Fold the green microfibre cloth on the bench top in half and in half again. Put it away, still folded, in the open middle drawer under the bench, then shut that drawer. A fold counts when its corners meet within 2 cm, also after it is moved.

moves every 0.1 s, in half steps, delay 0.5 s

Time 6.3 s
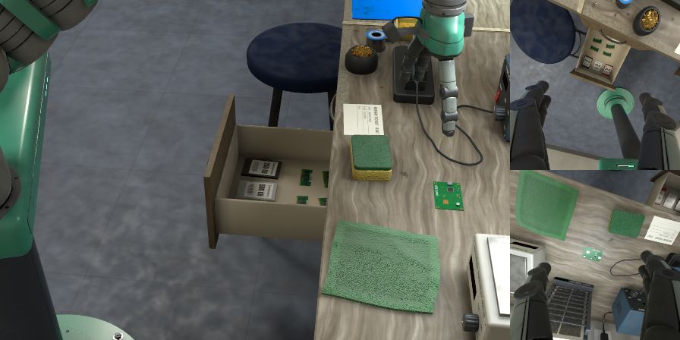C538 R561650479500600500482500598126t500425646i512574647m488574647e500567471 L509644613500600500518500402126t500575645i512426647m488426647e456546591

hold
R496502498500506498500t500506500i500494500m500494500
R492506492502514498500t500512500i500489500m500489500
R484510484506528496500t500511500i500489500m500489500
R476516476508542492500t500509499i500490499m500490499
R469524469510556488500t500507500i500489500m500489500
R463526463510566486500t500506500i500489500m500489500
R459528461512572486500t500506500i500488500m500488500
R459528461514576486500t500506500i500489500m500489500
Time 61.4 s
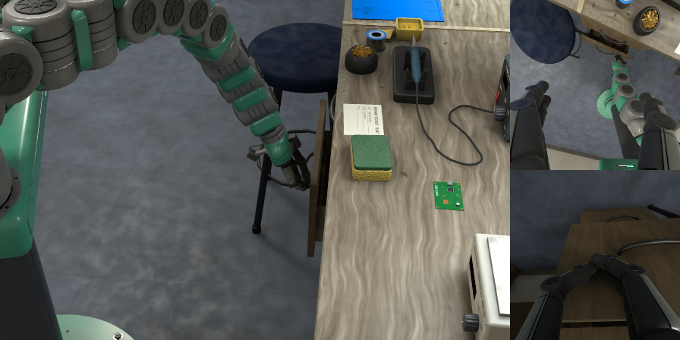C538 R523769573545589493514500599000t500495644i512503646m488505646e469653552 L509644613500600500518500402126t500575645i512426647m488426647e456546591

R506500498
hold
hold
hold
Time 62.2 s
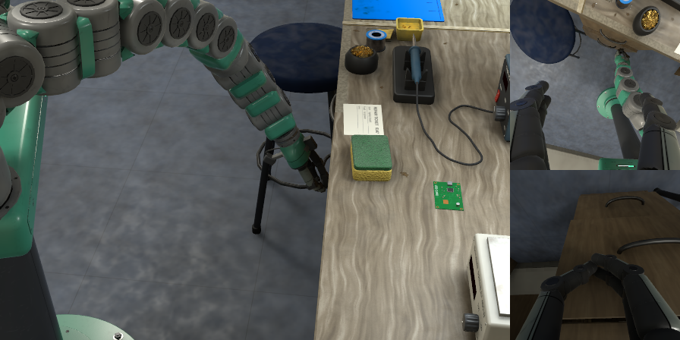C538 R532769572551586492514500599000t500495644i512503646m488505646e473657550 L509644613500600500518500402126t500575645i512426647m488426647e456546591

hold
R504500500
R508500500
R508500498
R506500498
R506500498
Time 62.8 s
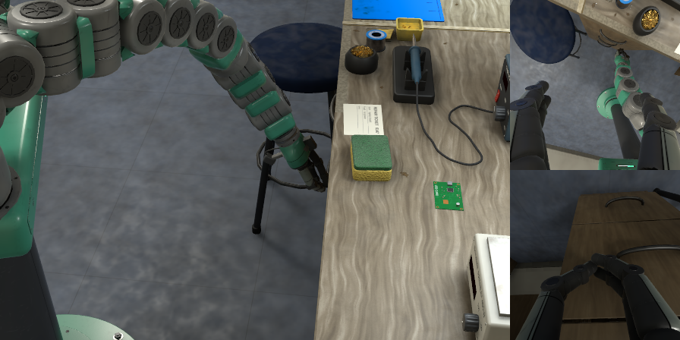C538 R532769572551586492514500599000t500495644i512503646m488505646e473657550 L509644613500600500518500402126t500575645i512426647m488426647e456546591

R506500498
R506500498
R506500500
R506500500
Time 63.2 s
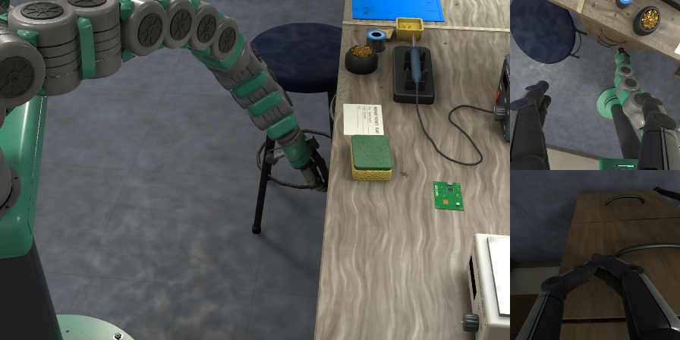C538 R534769572551586492514500599000t500495644i512503646m488505646e474658550 L509644613500600500518500402126t500575645i512426647m488426647e456546591

R504500498
R504500498
R506500498
R506500498
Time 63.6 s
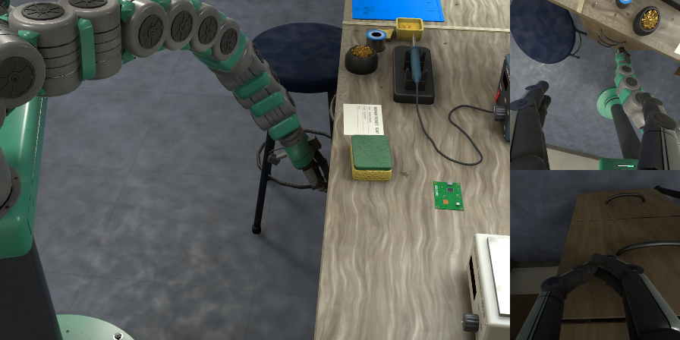C538 R535769572551586492514500599000t500495644i512503646m488505646e474658549 L509644613500600500518500402126t500575645i512426647m488426647e456546591

R506498500
R506498500
R506500498
R508498498
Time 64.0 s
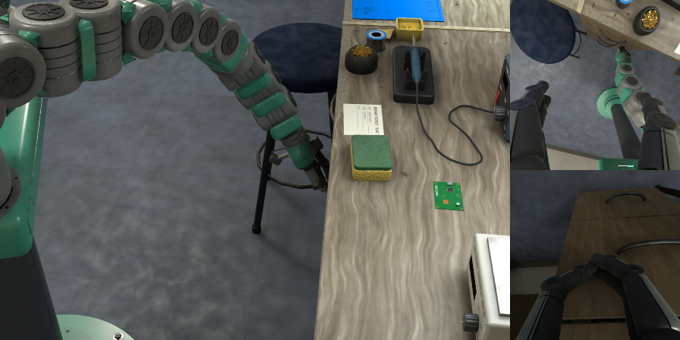C538 R536769572551586492514500599000t500495644i512503646m488505646e475659549 L509644613500600500518500402126t500575645i512426647m488426647e456546591

R510498498
R500500500500500500500 L500500500
hold
hold
hold
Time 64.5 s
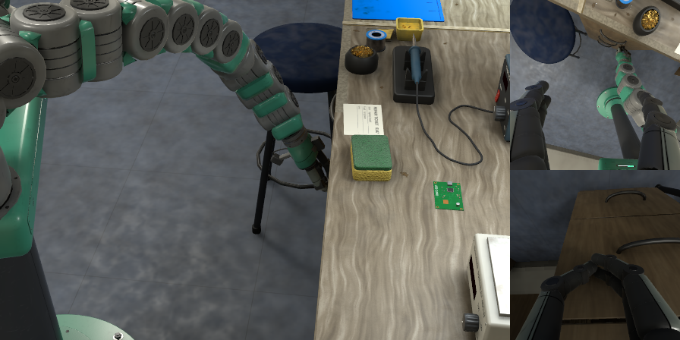C538 R536769572550586493514501599000t500495644i512503646m488504646e475659548 L509644613500600500518500402126t500575645i512426647m488426647e456546591

L500500500
hold
R500500500
R492498500
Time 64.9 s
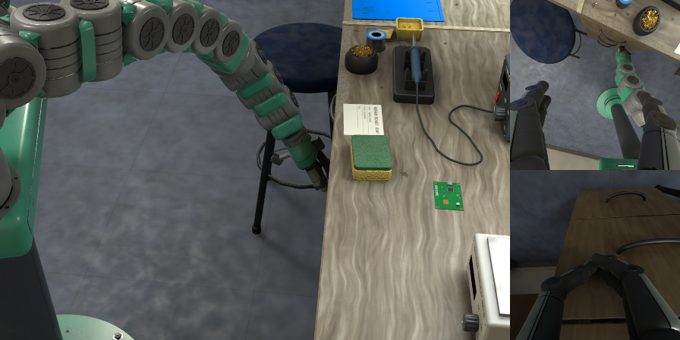C538 R536769571550586493514501599000t500495644i512503646m488505646e475659548 L509644613500600500518500402126t500575645i512426647m488426647e456546591

R484498502
R486500502t500501500
R494502500500502500500
hold
R498500500500500500500
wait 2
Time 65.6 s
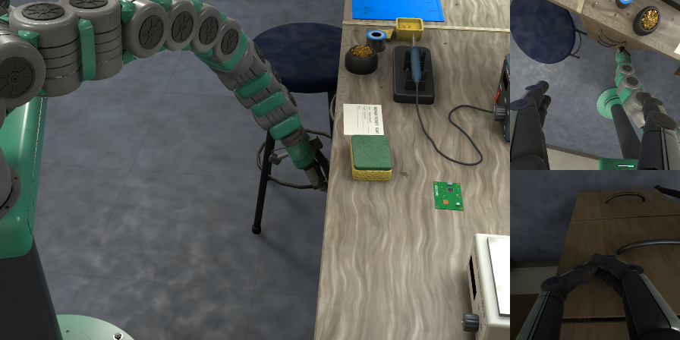C538 R535769572551586493514500599000t500495644i512503646m488505646e475658549 L509644613500600500518500402126t500575645i512426647m488426647e456546591

R492500502t500499501i500502500m500502500
R482498504500500502500t500493501i500508500m500507500
R466492505500500504500t500489501i500512500m500510500
R454488507502500506500t500497501i500504501m500502501
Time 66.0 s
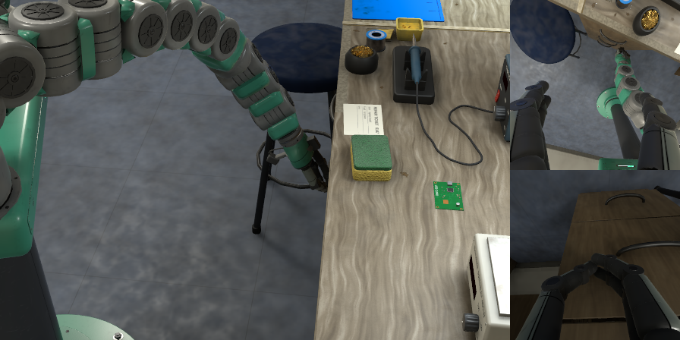C538 R534769572551586492514500599000t500495644i512503646m488505646e474658549 L509644613500600500518500402126t500575645i512426647m488426647e456546591

R440482509502500510500t500496500i500505500m500504500
R430478509500500512500t500492500i500508500m500508500
R428472511500500512500t500486500i500514500m500514500
R428472511502500512500t500483500i500517500m500517500
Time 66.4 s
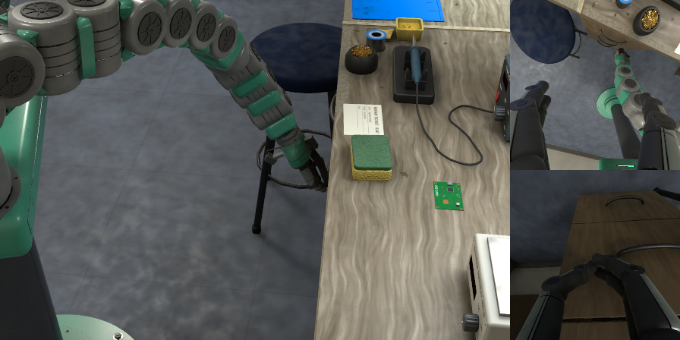C538 R532769572550586492514500599000t500493645i512505646m488507646e473657550 L509644613500600500518500402126t500575645i512426647m488426647e456546591

R434476507502502510500t500486500i500515500m500515500
R446476509500502508500t500491500
R460484505500500508500
R472490504500500506500
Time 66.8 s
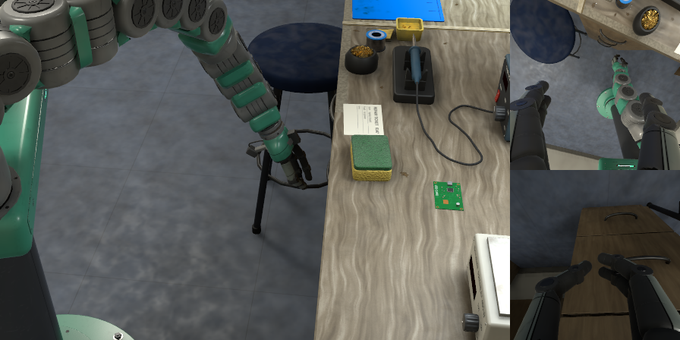C538 R520765574545589493514500599012t500485645i512514646m488514646e468649553 L509644613500600500518500402126t500575645i512426647m488426647e456546591

R486494504
hold
hold
hold
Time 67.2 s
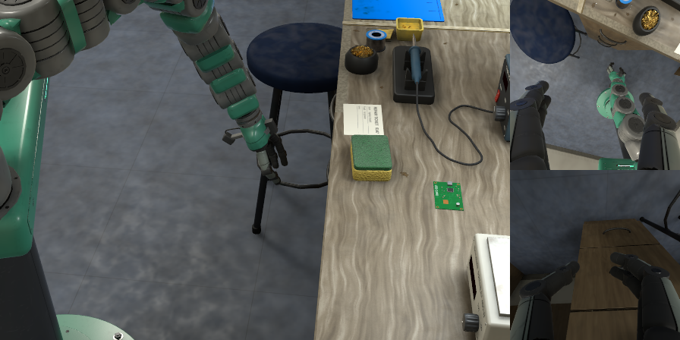C538 R506759576539592495514500599047t500468646i512531647m488531647e460640556 L509644613500600500518500402126t500575645i512426647m488426647e456546591

R500500500
hold
hold
hold
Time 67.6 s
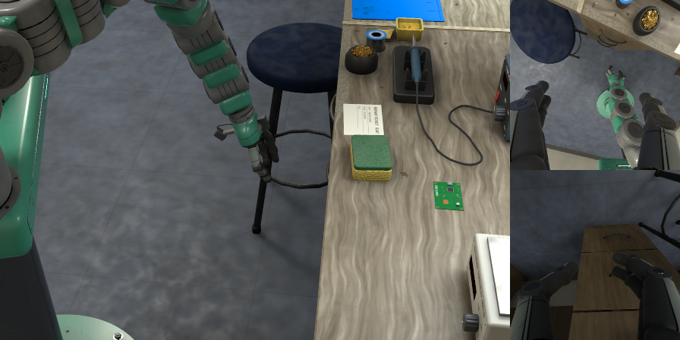C538 R502758576537593494514500599050t500466646i512533647m488533646e458637557 L509644613500600500518500402126t500575645i512426647m488426647e456546591

hold
hold
hold
hold
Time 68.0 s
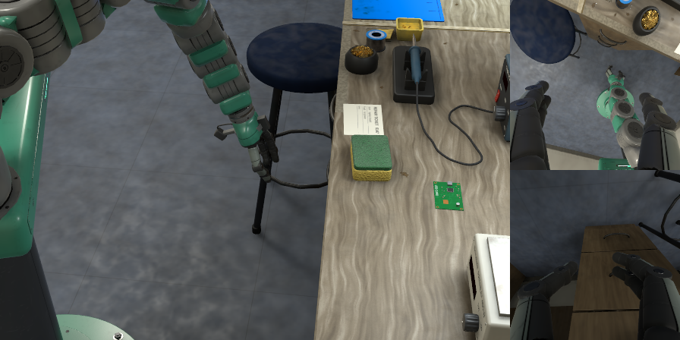C538 R502758576537593494514500599050t500466646i512533647m488533646e458637557 L509644613500600500518500402126t500575645i512426647m488426647e456546591

hold
hold
hold
hold
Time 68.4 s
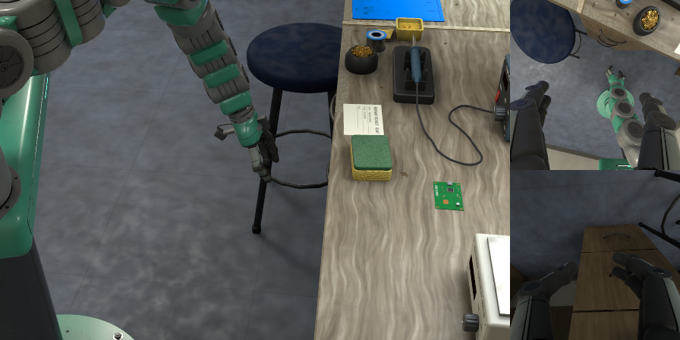C538 R502758576537593494514500599050t500466646i512533647m488533646e458637557 L509644613500600500518500402126t500575645i512426647m488426647e456546591

done
